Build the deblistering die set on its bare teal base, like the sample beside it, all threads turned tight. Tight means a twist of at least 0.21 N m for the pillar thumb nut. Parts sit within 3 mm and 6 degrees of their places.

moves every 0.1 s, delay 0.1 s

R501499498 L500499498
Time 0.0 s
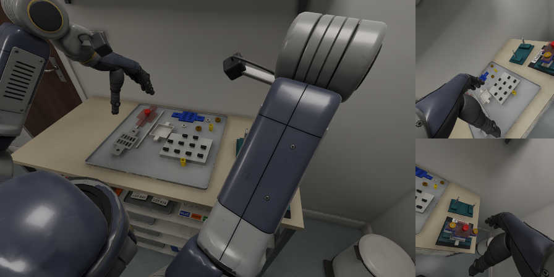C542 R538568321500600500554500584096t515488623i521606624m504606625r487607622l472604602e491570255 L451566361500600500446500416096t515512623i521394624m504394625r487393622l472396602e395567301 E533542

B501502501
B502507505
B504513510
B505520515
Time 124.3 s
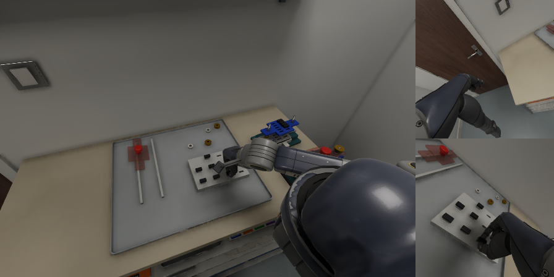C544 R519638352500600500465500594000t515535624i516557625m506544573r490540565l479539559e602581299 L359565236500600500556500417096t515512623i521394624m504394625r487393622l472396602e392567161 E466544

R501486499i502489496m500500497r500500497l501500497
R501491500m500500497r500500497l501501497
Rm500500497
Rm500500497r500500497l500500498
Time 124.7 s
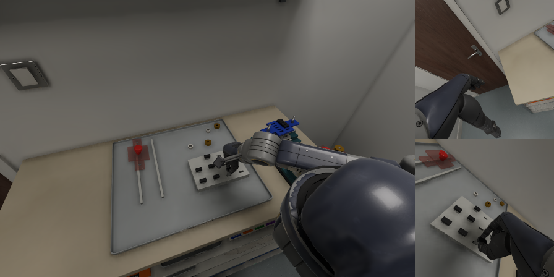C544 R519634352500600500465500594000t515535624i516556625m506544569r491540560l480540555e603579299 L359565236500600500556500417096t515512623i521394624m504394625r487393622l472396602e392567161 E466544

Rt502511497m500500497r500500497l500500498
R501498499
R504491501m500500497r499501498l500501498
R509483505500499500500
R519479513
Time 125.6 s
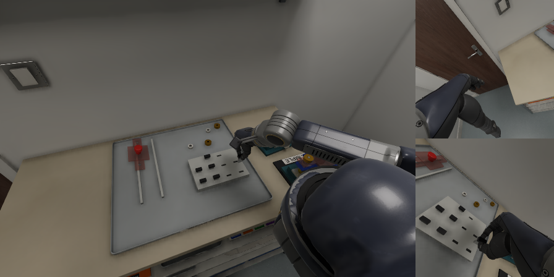C544 R533623362500600500463500593000t515535624i516556625m506545564r490542557l478541552e607565292 L359565236500600500556500417096t515512623i521394624m504394625r487393622l472396602e392567161 E466544

R544485531501499500500e503491490
R544487531501499500500
R544489530500498500500
R545490530500498500500
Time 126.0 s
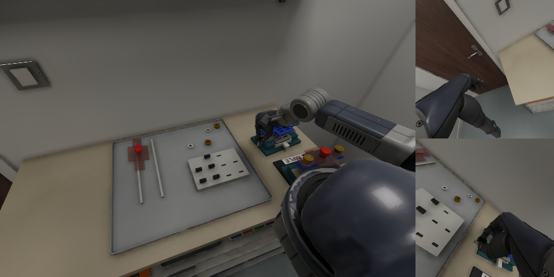C544 R555616378500600500461500592000t515535624i516556625m506545563r490542556l478542551e608563289 L359565236500600500556500417096t515512623i521394624m504394625r487393622l472396602e392567161 E466544

R545492531e497503510
R544494531500498500500e496502513
R543495530
R537500525501499499500
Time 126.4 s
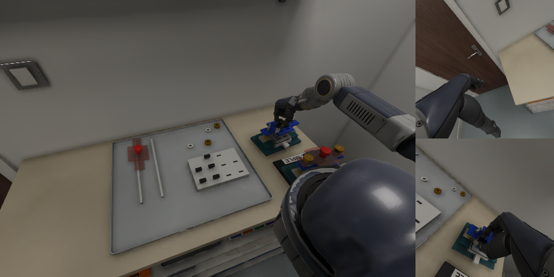C544 R571613390499600500459500591000t515535624i516556625m506545563r490542556l478542551e606565294 L359565236500600500556500417096t515512623i521394624m504394625r487393622l472396602e392567161 E466544

R529504519501499499500
R517508511
R507511503
R502507500
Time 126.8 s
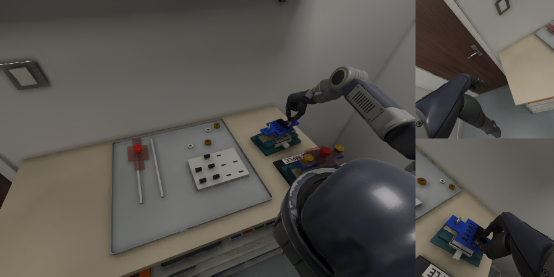C544 R582617398500600500458500591000t515535624i516556625m506545563r490542556l478542551e604569298 L359565236500600500556500417096t515512623i521394624m504394625r487393622l472396602e392567161 E466544

hold
R500500499
hold
hold
hold
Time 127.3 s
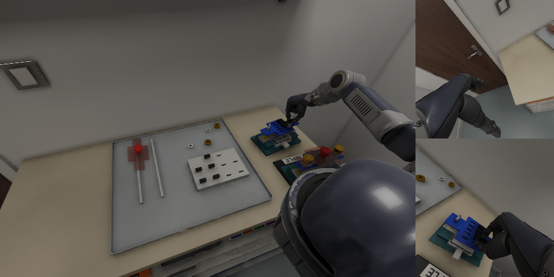C544 R582617398500600500458500591000t515535624i516556625m506545563r490542556l478542551e604569298 L359565236500600500556500417096t515512623i521394624m504394625r487393622l472396602e392567161 E466544

hold
R499499498
hold
hold
R501499499t503511496r500501500
